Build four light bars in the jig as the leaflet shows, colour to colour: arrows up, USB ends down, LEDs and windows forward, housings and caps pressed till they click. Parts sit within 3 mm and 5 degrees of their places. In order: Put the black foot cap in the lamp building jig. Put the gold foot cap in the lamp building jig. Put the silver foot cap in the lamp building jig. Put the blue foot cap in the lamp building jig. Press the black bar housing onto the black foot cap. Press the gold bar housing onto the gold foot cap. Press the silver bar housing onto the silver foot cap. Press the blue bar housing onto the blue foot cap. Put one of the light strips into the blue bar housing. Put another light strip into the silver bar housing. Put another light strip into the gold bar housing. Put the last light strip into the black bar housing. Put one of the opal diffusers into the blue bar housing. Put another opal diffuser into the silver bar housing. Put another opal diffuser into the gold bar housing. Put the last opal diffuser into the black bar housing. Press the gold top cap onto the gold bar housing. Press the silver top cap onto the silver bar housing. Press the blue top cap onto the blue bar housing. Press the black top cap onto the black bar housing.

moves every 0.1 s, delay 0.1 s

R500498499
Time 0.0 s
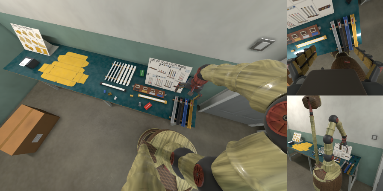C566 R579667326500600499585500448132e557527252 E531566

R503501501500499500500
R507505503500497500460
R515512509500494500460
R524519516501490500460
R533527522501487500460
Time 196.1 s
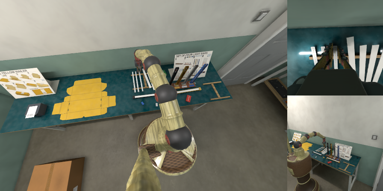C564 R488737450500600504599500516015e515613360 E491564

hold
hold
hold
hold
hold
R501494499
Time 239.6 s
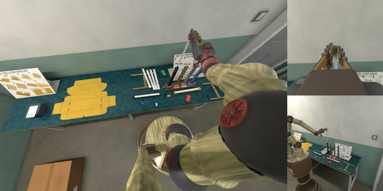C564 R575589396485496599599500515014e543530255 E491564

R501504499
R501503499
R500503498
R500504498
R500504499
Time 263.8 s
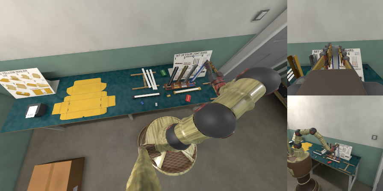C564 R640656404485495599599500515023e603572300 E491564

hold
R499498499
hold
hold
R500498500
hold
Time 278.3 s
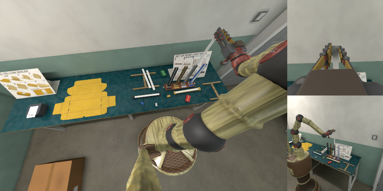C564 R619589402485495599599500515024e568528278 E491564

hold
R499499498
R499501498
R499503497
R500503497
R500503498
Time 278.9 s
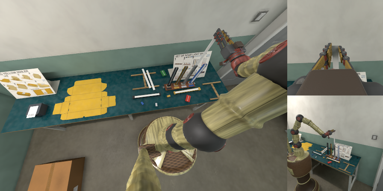C564 R619591401485495599599500515024e568528278 E491564

hold
R499500498
R498500496
R499500495
R499499496
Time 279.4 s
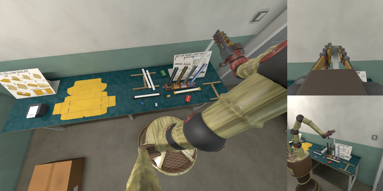C564 R619592401485495599599500515024e569529279 E491564

R499499497
R499501499
R499502499
R499501499
hold
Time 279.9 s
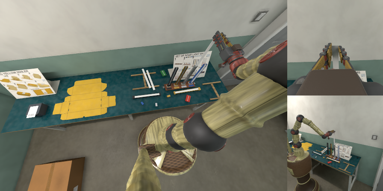C564 R619593400485495599599500515024e569529279 E491564

hold
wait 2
R499502499
R499506499
R499514499
R499521499
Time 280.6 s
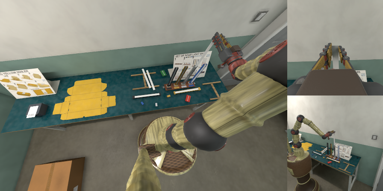C564 R619596401485495599599500515024e570529280 E491564

R499529499
R499535500
R499540499
R499542499
R498543498
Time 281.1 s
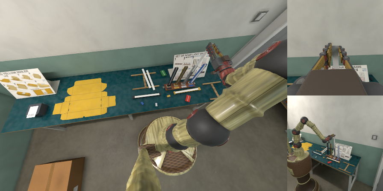C564 R619615401485495599599500515024e579535288 E491564

R498543498499500500500
R499543498
R499543498500499500500
R499543498
R499542499
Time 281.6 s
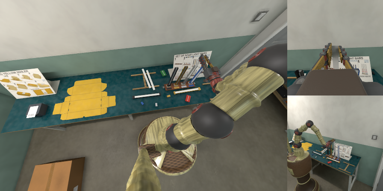C564 R618639400484495599599500516024e591548298 E491564

R498538499499499500500
R498531498
R499521498500501500500
R499513498500503500500
hold
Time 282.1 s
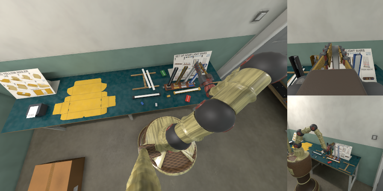C564 R618656400484495599599501516024e601561306 E491564

hold
R499498499
R500499499
R500499499500500500513
hold
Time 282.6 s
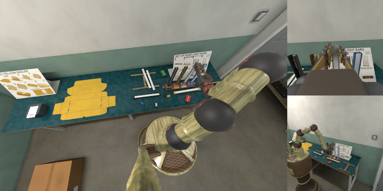C564 R618657400485496599599500515024e601562307 E491564

hold
hold
hold
hold
hold
hold
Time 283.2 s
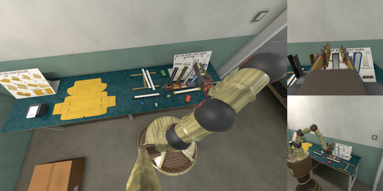C564 R618658400485496599599500515037e601562307 E491564

hold
hold
R499496496
R498493492
R498489488
R497486487500500500492
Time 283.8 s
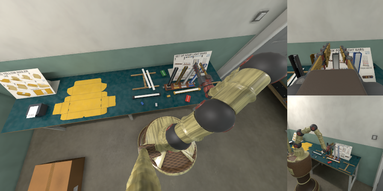C564 R618657399485496599599500515037e601561306 E491564

R491481490
R483476494498500501500
R473475502494501504500
R464477511490502506500
R459485520486503507500
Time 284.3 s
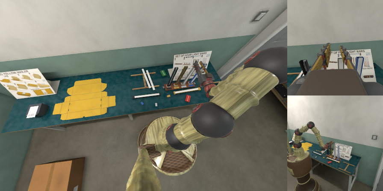C564 R609646397487501599599505513029e586547299 E491564

R457494526482504508500
R455502529480505508500
R452507530480505505500
R450511531480503502500
R449514531481501499500
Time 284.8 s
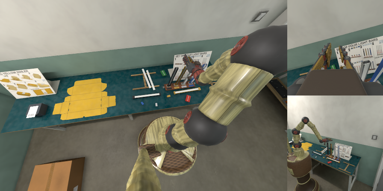C564 R589646410493529595598519501029e567536297 E491564

R451517531481500497500
R452521531482499495500
R454524532482498492500
R459526530483497491500
R472520522487498493500
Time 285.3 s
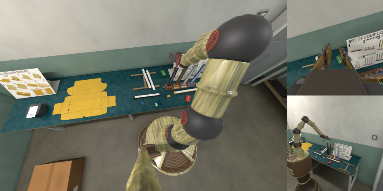C564 R563657428497561579599511495029e553536305 E491564

R485513512492499495500
R492508507495499496500
R493508506495499496500
R491509508495499497500e494518511
R490509509495499497500
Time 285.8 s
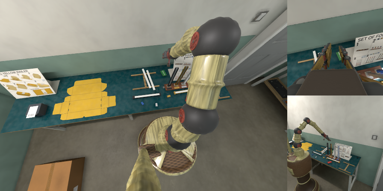C564 R554665436502573568600500497029e548542313 E491564

R490510509495499496500
R486517515491498493500
R479534521484497489500
R474545524480496488500
R472548521479494490500
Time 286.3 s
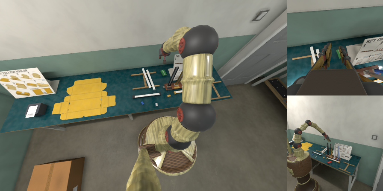C564 R546674445509583554599488501029e543552325 E491564

R469546512479493495500
R465544503480494499500
R462543499481494504500
R460543499483494507500
R463544502487496508500
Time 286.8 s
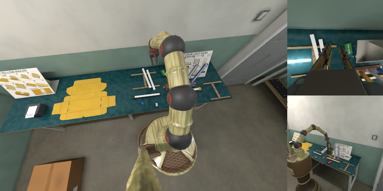C564 R529700449512597519597484519029e533575347 E491564

R468545506491497508500
R477541508495498507500
R487534508
R495524505501500503500
R499513502501498502500
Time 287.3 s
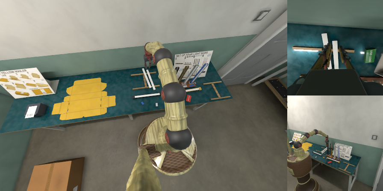C564 R513723452501600503597499525029e529601359 E491564

R501504501
R502500500
R502499499501500500500
hold
hold
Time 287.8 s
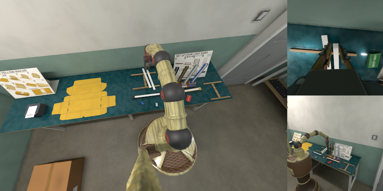C564 R513727454499600504596500527029e529604360 E491564

R501500499
R502502499
R503506499
R503510499
R503513499
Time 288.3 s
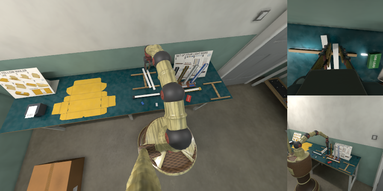C564 R513729454499600504596500527029e529605361 E491564

R502513499
R502511499
R501507498
R501502499
hold
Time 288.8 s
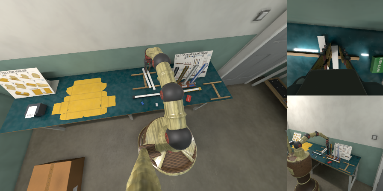C564 R514736453499600504596500527029e529610362 E491564

hold
R501498499500500500486
hold
hold
R501498498
hold
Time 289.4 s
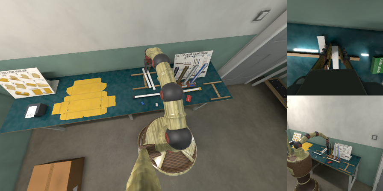C564 R514736454499600504596500527025e529611362 E491564

hold
hold
hold
hold
hold
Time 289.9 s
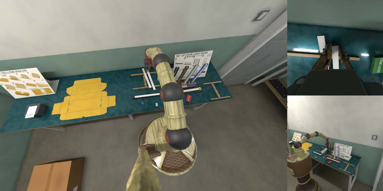C564 R514736453499600504596500527023e529611362 E491564

hold
hold
R502498499
R503498499
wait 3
R501494498
R501489498
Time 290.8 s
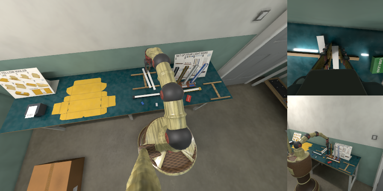C564 R514736454499600504596500527023e529611362 E491564

R503478496
R507469493
R515460490502502498500
R523455489504503497500
R532452493507504495500
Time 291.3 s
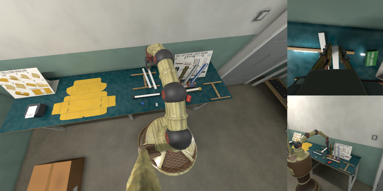C564 R517724451500600506597498526023e531598358 E491564

R539452499510506493500
R542452507515507493500
R541451513519508494500
R538448514521508497500
R533443512522508500500
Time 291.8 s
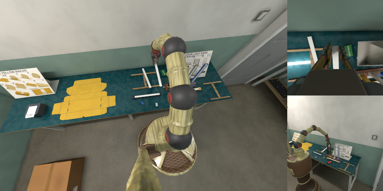C564 R536699453512595529598484513023e537574346 E491564

R528439508522507503500
R525438504522506505500
R522437500521505507500
R519437496520504509500
R518437493519503509500
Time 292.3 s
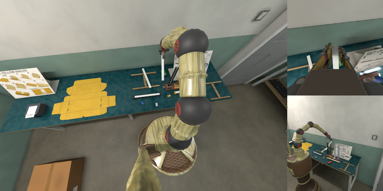C564 R551668457512577563599489495023e544555326 E491564

R519437489518502509500
R520438486517501508500e510481464
R520439485517500508500e509478468
R522440484516500506500e508480469
R523442480516500505500
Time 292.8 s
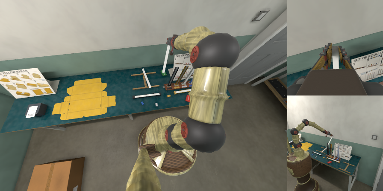C564 R561636452503552585599508491023e550545304 E491564

R524442477516500504500
R525444475515500503500
R525444474515499502500
R525446471515498501500
R525448468515498500500
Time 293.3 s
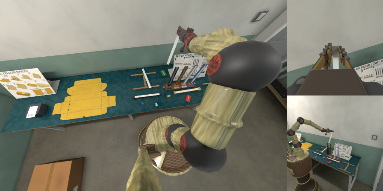C564 R574606440499526597598517496023e552537284 E491564

R525450465514497499500
R524453461514496496500
R523458457513496494500
R524468455511496493500
R525480454509497493500
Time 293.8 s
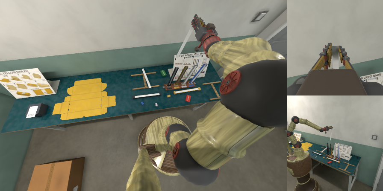C564 R586581421493501600599513507023e550533268 E491564

R525499458505498493500
R522515465501498494500
R515524475499498496500
R508527484498498498500
R502521492499498499500
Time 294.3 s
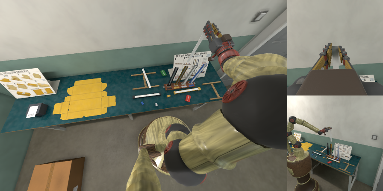C564 R597582401488494599599501512023e549534263 E491564

R499512496499497499500
R499504498
R499501498
hold
hold
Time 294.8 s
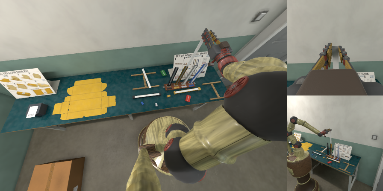C564 R598589399484496599599500516023e551534264 E491564

hold
hold
hold
R499498499
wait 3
R499500499
R498502499
R498504499
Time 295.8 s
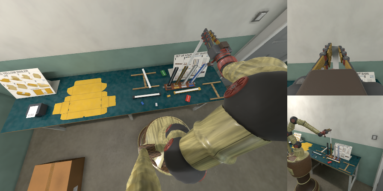C564 R598589399485496599599500516023e551534265 E491564

R498503498
R499503498
hold
R500500498
R500500496
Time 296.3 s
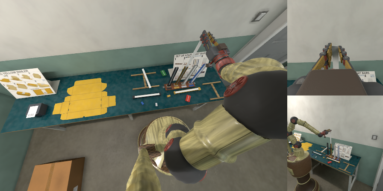C564 R597591399484496599599500516023e551535265 E491564

R500500495
R500500496
R500500498
R500502499
R499502499
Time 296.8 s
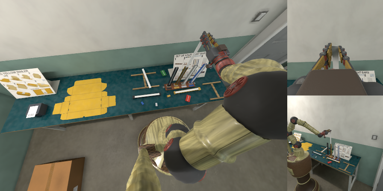C564 R597592398485496599599500516023e551535265 E491564

R499501499
hold
hold
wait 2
R500501499
R500506499
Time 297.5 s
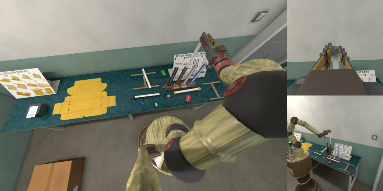C564 R597594398484496599599500516023e552535266 E491564

R500514499
R499521499
R499529499
R499536499
R499541499
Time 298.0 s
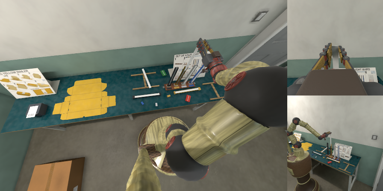C564 R597605398484496599599500516023e556538270 E491564

R499542499
R500543498
R499543498
R499543498
R499543498500501500500
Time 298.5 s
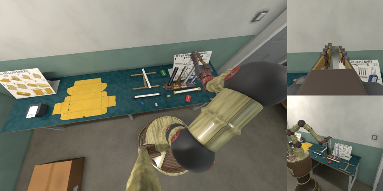C564 R597629398484496599599500516023e566546282 E491564

R499543498
R499542498500501500500
R499537499500501500500
R499531499
R498522498
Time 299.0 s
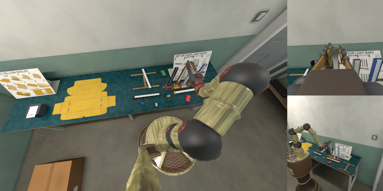C564 R596652398486495599599500514023e576559294 E491564

R498513498500498500500
R499505498
R500500498
hold
hold
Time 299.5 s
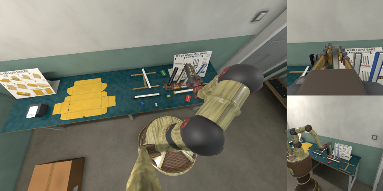C564 R596657397484495599599501516023e580565297 E491564

hold
hold
R499498499500500500513
hold
hold
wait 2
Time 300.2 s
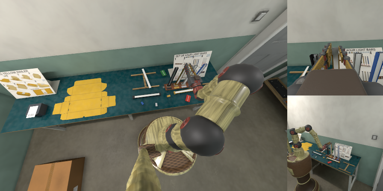C564 R596657398484495599599500516029e580564297 E491564

hold
hold
hold
R500497496
R500495493
R500491490
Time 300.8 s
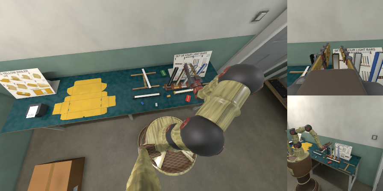C564 R596657397484495599599501516037e580564297 E491564

R499486489500500500493
R497481493499501501500
R495477500497503502500
R491476513493507504500
R488478525489509506500
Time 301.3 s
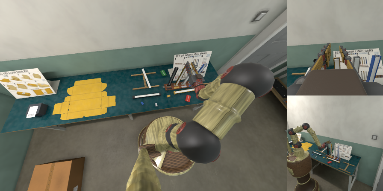C564 R595648395488499599599503512030e575557291 E491564

R482486533485510506500e464476487
R477494537482510506500
R468501539481508504500
R461508539481505501500
R456514536482501499500
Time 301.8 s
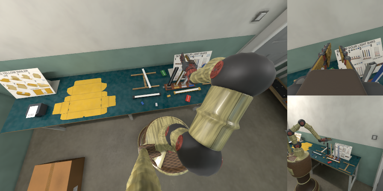C564 R582646417504531595599512492030e556544288 E491564

R453518533483498498500
R452522530483496497500
R452525529483495497500
R453528527483494496500
R455531526483494495500
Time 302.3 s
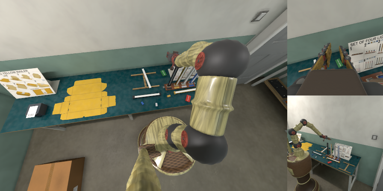C564 R559657432501556583600506494030e551545298 E491564

R456534524483493495500
R458537522483493494500
R460540521482494493500
R461542519482494493500
R463544516482493494500
